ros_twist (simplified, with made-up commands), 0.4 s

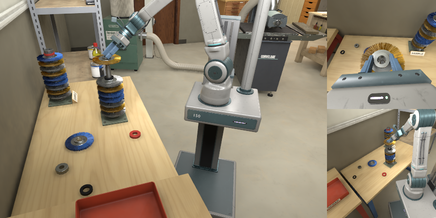R 123 -542 371, 53 -55 -64, -72 -70 0, 46. Base. Camera 1102 27 730, -82 -23 -52, -28 96 1

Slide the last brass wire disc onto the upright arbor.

twist: {linear: {x: 0.002, y: -0.002, z: -0.059}, angular: {x: 0.00, y: 0.00, z: 0.00}}
gripper: {position: 0.036}
cmd_vel: {linear: {x: 0.000, y: 0.000}, angular: {z: 0.000}}
